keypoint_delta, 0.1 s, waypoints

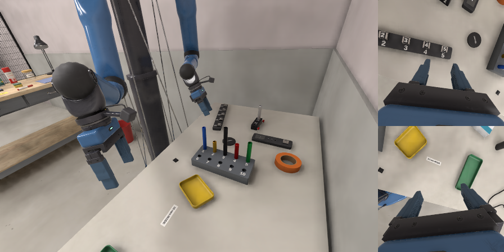R -202 296 306, 18 97 -17, -1 -17 -99, 94. L 61 398 792, 40 89 -23, -29 -11 -95, 52. Base. Camera 486, -5 52 85, 100 9 0

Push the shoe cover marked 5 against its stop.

R500500500 L483496523502467435536495508 B500500499
